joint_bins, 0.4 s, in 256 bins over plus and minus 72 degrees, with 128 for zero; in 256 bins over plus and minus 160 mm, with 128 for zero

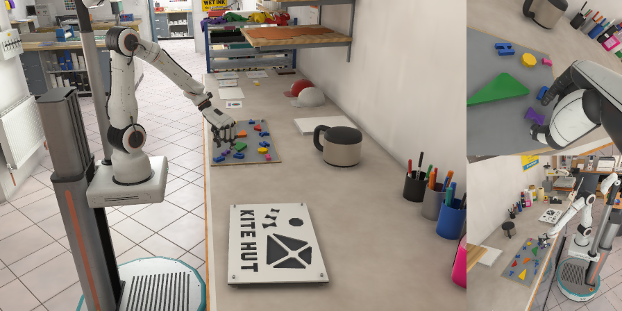R joints -44 2 132 -67 58 97, 454 209 57, 1 0 -100, 85 -53 1, 25, tips 21 34 177, 21 99 178, 9 62 105, -14 57 94, -31 56 84. Torso joints 530. Base. Camera 378 -1397 764, 6 90 -43, 100 -9 -4

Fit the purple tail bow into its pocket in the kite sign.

128 130 129 127 126 132 48 128 128 128 128 128 128 128 128 128 128 128 128 128 128 128 128 128 128 128
